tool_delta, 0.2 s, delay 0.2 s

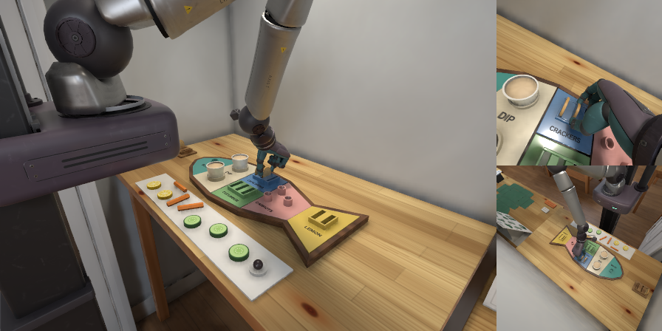R 51 360 773, -17 96 20, 76 0 65, 20, tips 15 22 124, 15 70 125, 6 45 64, -10 43 57, -22 41 51. Base. Camera 413, -1 40 91, 100 2 0

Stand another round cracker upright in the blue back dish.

R503500492500500500508t500496500i500505500m500500501r500499500l500500500 B500500500
